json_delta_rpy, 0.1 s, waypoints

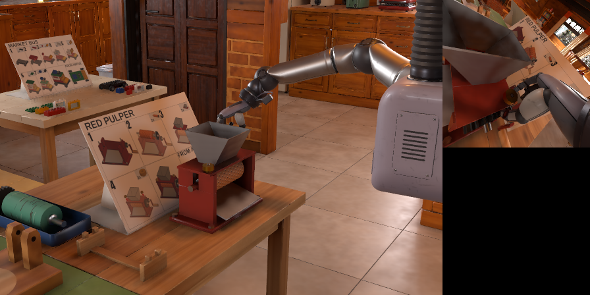R 597 -276 170, -5 19 -98, 87 49 5, 29, tips 12 11 104, 13 68 105, 6 37 62, -8 34 55. Base. Camera -106 1079 656, 45 -84 -32, -88 -47 1

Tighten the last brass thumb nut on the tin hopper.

{"arm": {"position": {"x": -4.8, "y": -12.3, "z": 0.5}, "rotation": {"roll": 0.3, "pitch": 0.2, "yaw": -0.9}, "grip": 0.35, "thumb": {"thumb_x": 0.1, "thumb_y": 0.0, "thumb_z": 0.0}, "index": {"index_x": -0.1, "index_y": 0.6, "index_z": 0.0}, "middle": {"middle_x": 0.0, "middle_y": -0.1, "middle_z": -0.7}, "ring": {"ring_x": 0.0, "ring_y": 0.0, "ring_z": 0.1}}, "base": {"forward": -0.1, "left": 0.1, "turn_left": 0.0}}
